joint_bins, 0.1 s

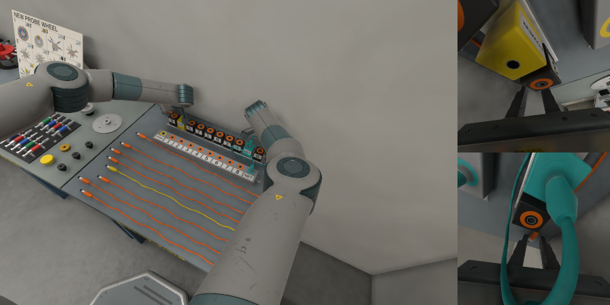R joints 81 13 -105 46 -119 84 -67, 826 -292 23, 18 -55 -82, 95 31 0, 31. L joints 82 11 -113 50 -124 81 -65, 840 282 23, 31 62 -72, -89 45 0, 33. Torso joints 721. Base. Camera 263 -250 682, 58 20 -79, 42 -90 8

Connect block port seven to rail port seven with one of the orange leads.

128 127 128 125 129 128 126 62 128 128 128 128 128 128 128 66 128 128 128 128
